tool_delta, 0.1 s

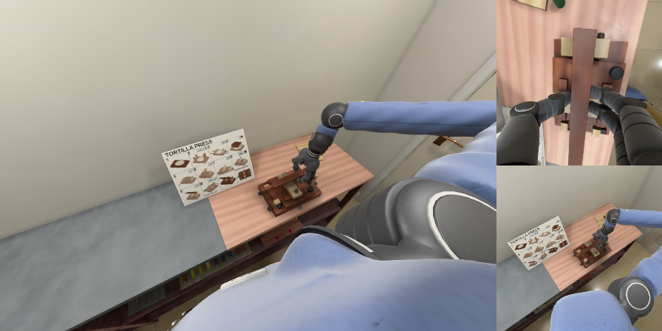R 257 671 524, -8 99 14, 43 16 -89, 23, tips 0 -23 176, 15 23 177, -15 23 178. Base. Head -30 49. Camera 1702, 0 75 66, 100 0 0

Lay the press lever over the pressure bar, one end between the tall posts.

R499503503500499500485t500528487i500477491m500477491 B500500500
